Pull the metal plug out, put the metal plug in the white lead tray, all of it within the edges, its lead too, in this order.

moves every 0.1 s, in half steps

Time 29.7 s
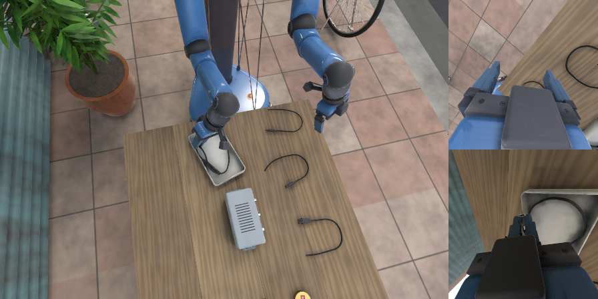C571 R482704322457588479571547553013e481676406 L601691342529595487427514433094e576664423

hold
hold
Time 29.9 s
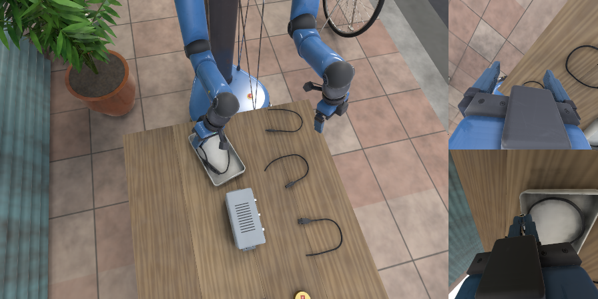C571 R482704322458588480571546553013e481676406 L601691342529595487427514433094e576664423

hold
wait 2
R504508504498506496500
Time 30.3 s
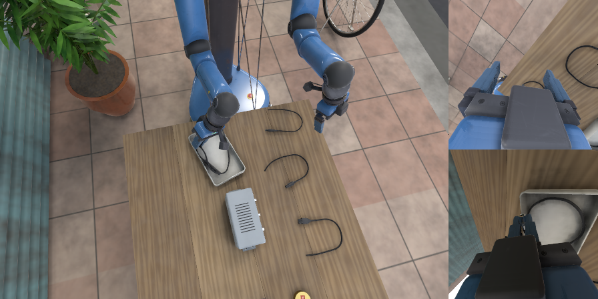C571 R482704322458588480571546553013e481676406 L601691342529595487427514433094e576664423

R509520509497510492500
R511526513501512490500
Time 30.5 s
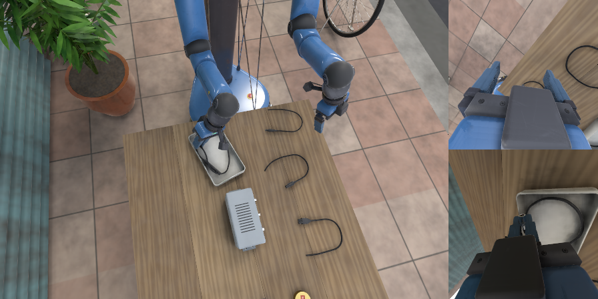C571 R483706323459589480575545549013e481676407 L601691342529595487427514433094e576664423

R511526515501512490500
R509522513501512490500
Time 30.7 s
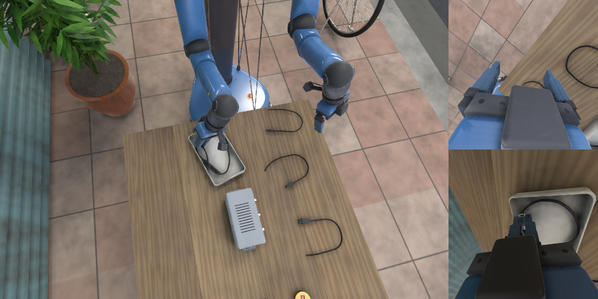C571 R485709324462591483579542546013e481676407 L601691342529595487427514433094e576664423

R507518509501510492500
R504508506
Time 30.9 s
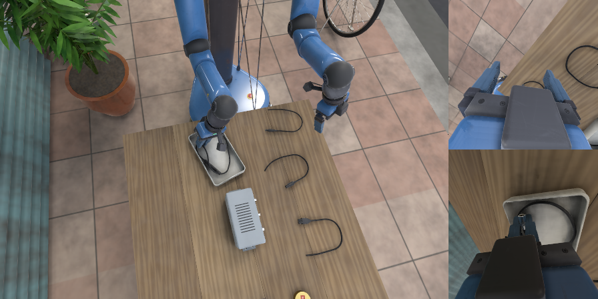C571 R485712325464592485582539543013e481676408 L601691342529595487427514433094e576664423

R502502502
hold
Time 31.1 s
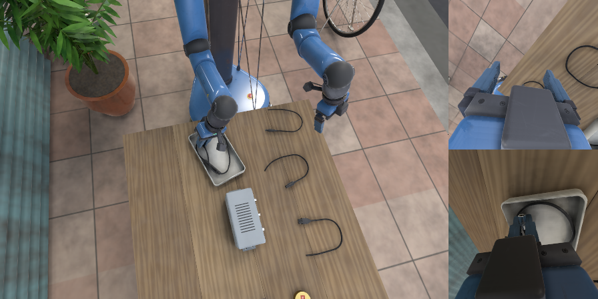C571 R486712326464592485582539542013e481676408 L601691342529595487427514433094e576664423

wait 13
R500498500500500500511
hold
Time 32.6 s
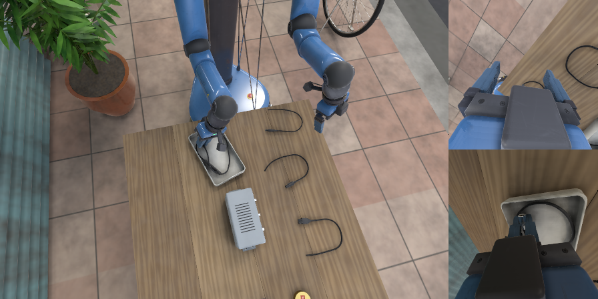C571 R486712326464592485582539543013e481676408 L601691342529595487427514433094e576664423

hold
hold
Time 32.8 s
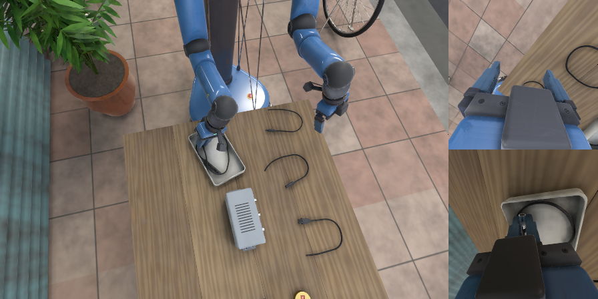C571 R486712326464592485582539543023e481676408 L601691342529595487427514433094e576664423

hold
hold
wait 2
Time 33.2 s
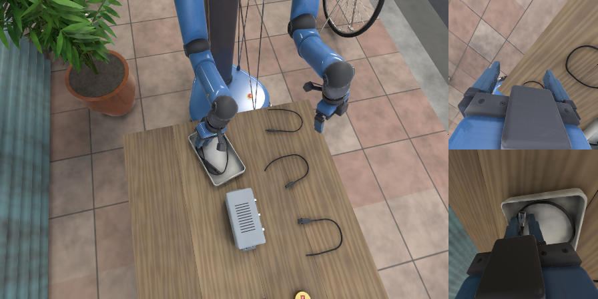C571 R486712326464592485582539543024e481676408 L601691342529595487427514433094e576664423

R500492502498500500500
R498482502496500500500
